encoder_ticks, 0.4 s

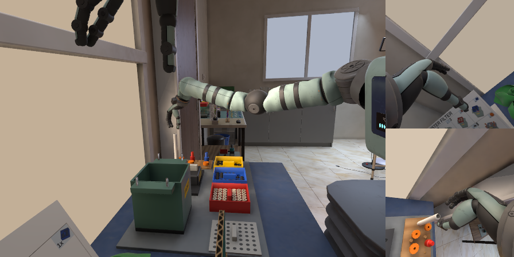R joints 67 42 3 39 36 -88 51, 674 -515 197, 0 0 -100, 76 -65 0, 40, tips 13 12 105, 20 64 106, 5 65 105. L joints 130 85 -98 114 -127 71 -135, 538 239 445, 34 0 -94, -94 0 -34, 81, tips 13 10 103, 18 -89 104, 3 -90 105. Torso joints 256. Base. Camera 426 501 413, 15 -96 -22, -99 -15 -4
2812,2521,2080,2496,2463,1044,2633,40,13,12,105,20,64,106,5,65,105,3528,3018,933,3348,608,2861,508,81,13,10,103,18,-89,104,3,-90,105,256,0,0,2048

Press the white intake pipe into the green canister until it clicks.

2770,2509,2072,2511,2447,1088,2637,36,13,15,104,20,64,105,5,64,105,3527,3018,933,3348,608,2860,508,81,13,10,103,18,-89,104,3,-90,105,256,0,0,2048
